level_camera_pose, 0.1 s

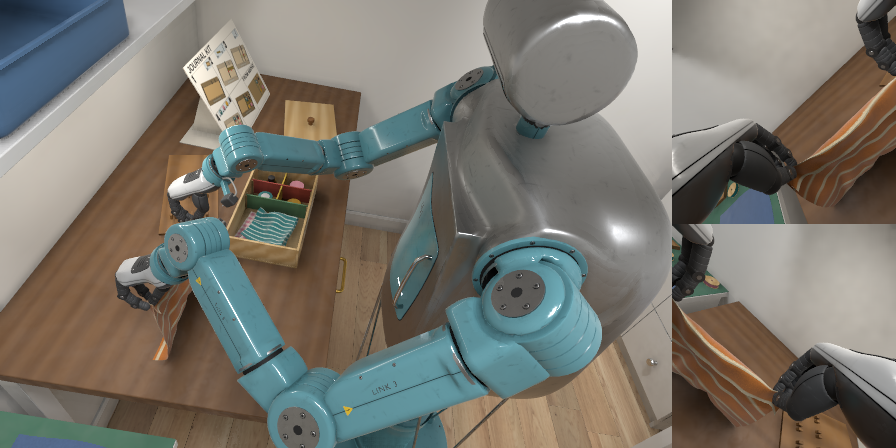R -213 660 637, 0 100 0, -99 0 10, 0, tips 15 43 122, 20 55 124, 4 52 123. L -236 660 434, 0 100 0, 99 0 -10, 0, tips 17 -45 122, 24 -54 125, 4 -52 123. Base. Camera 853, 10 70 71, 99 -14 0
R447665409500600500401500510000t500500500i500500500m500500500 L441665358500600500599500490000t500500500i500500500m500500500 B500500500

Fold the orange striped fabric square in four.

R452670409500600500401500510000t503518492i501486495m500497499 L446670358500600500599500490000t501482491i496514494m501503499
